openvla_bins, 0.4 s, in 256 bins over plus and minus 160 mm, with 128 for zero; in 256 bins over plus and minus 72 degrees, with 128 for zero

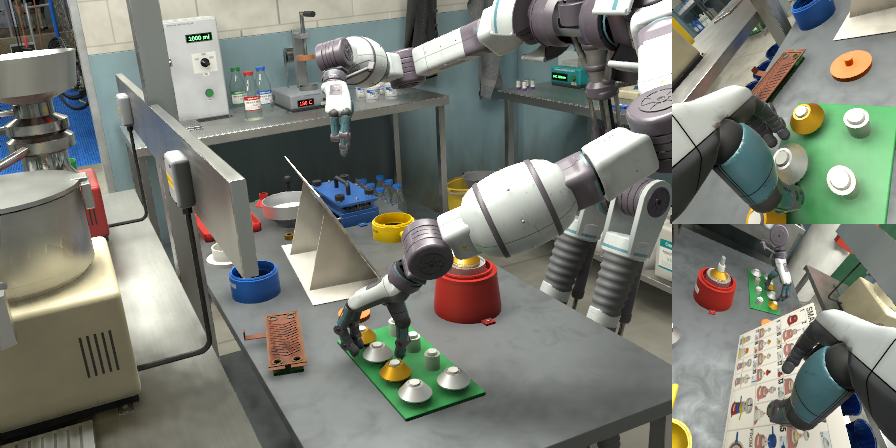R 23 -207 1805, 9 94 34, -11 35 -93, 26, tips 22 26 153, 22 90 155, 9 54 92. L 81 238 1330, 9 94 33, 92 5 -40, 68, tips 21 -14 153, 34 -102 155, 9 -102 154. Base. Camera 716, -9 -94 -34

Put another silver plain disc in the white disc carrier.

128 128 128 128 128 128 57 128 128 128 128 128 128 128 128 128 128 133 130 128 128 128 148 128 128 128 128 128 128 128 128 128 128 128 128
